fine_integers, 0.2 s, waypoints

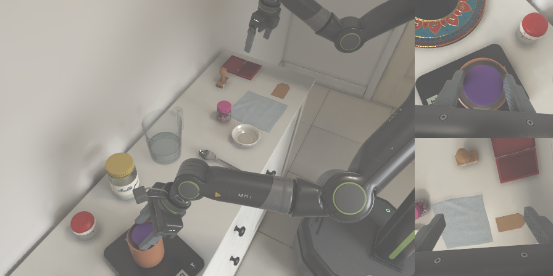R 627 -49 1012, 15 1 -99, -16 -99 -4, 110. L 571 702 934, 42 41 -81, 71 -70 1, 55. Camera 265 950 1664, 33 -59 -74, -87 -50 1
62652,-4943,101186,-30948,2607,-2302,11000,57074,70204,93379,-25725,-10813,-8445,5528

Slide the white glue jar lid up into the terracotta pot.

62681,-4911,101187,-30944,2604,-2300,11000,57129,70269,93218,-25734,-10822,-8416,6628
